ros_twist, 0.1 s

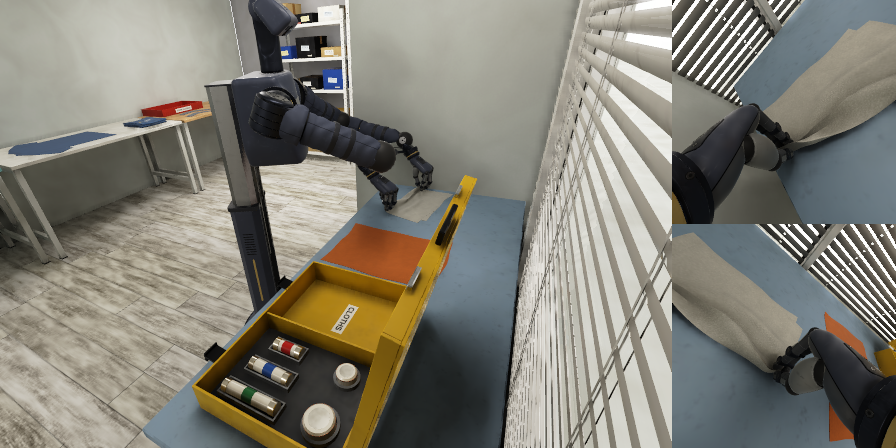R 428 52 22, 1 -1 -100, 80 -61 1, 0, tips 17 37 124, 23 49 125, 7 47 125, -10 43 56, -22 42 51. L 597 224 21, 1 -1 -100, -71 71 -1, 1, tips 13 -35 125, 21 -51 126, 3 -51 126, -10 -43 56, -22 -42 51. Base. Camera 248 -1157 622, -3 88 -48, 100 -1 -7

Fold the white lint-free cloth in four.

right_twist: {linear: {x: -0.018, y: 0.015, z: -0.005}, angular: {x: 0.00, y: 0.00, z: 0.00}}
right_gripper: {position: 0.015}
right_thumb: {thumb_x: -0.009, thumb_y: -0.132, thumb_z: 0.028}
right_index: {index_x: 0.011, index_y: 0.110, index_z: 0.011}
right_middle: {middle_x: 0.003, middle_y: 0.122, middle_z: 0.019}
right_ring: {ring_x: 0.000, ring_y: -0.007, ring_z: 0.037}
right_little: {little_x: 0.005, little_y: -0.010, little_z: 0.016}
left_twist: {linear: {x: -0.012, y: 0.014, z: -0.005}, angular: {x: 0.00, y: 0.00, z: 0.00}}
left_gripper: {position: 0.015}
left_thumb: {thumb_x: -0.011, thumb_y: 0.138, thumb_z: 0.029}
left_index: {index_x: 0.007, index_y: -0.107, index_z: 0.016}
left_middle: {middle_x: -0.001, middle_y: -0.096, middle_z: 0.017}
left_ring: {ring_x: 0.000, ring_y: 0.007, ring_z: 0.022}
left_little: {little_x: 0.005, little_y: 0.006, little_z: 0.036}
cmd_vel: {linear: {x: 0.000, y: 0.000}, angular: {z: 0.00}}
